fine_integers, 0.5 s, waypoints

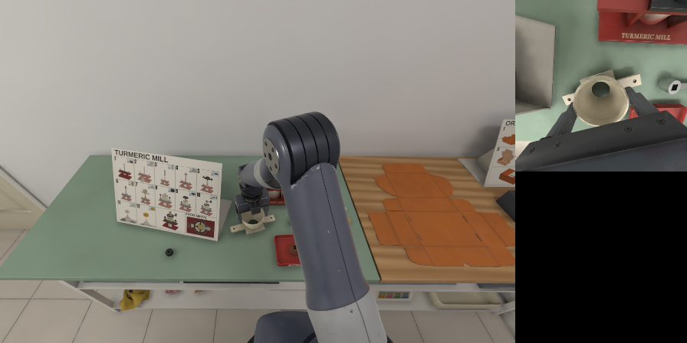R 476 228 76, 0 -1 -100, 42 -91 1, 88. Base. Camera 22 163 780, 70 7 -71, 11 -99 0
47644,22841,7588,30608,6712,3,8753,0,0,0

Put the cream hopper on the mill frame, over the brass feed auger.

53748,20339,24664,31155,3833,2,7400,2,11,0
